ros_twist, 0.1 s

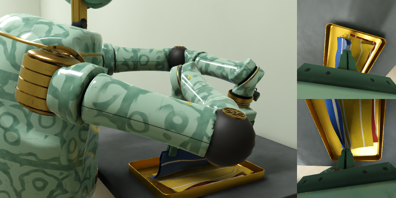R 362 8 93, -11 23 -97, 41 -88 -25, 2. L 540 92 98, -11 23 -97, 42 -87 -26, 2. Base. Camera 242 -806 400, 6 98 -20, 100 -6 3

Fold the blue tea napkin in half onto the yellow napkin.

right_twist: {linear: {x: 0.034, y: -0.071, z: -0.051}, angular: {x: 0.26, y: 0.12, z: 0.00}}
right_gripper: {position: 0.004}
left_twist: {linear: {x: 0.035, y: -0.070, z: -0.051}, angular: {x: 0.24, y: 0.10, z: 0.00}}
left_gripper: {position: 0.003}
cmd_vel: {linear: {x: 0.000, y: 0.000}, angular: {z: 0.00}}
